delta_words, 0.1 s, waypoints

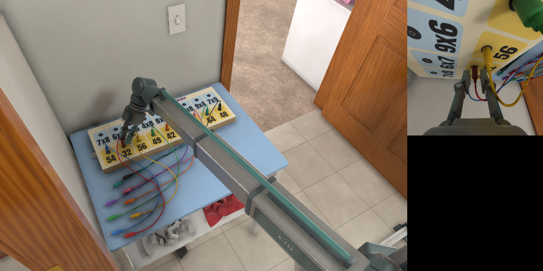R -288 960 754, -38 82 -43, 75 0 -67, 21. Base. Camera 1030, 2 78 63, 100 -2 0

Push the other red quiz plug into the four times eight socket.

R right 11 up 31 away 3 tipaway 3 cw 9 tipright 3 B500500500
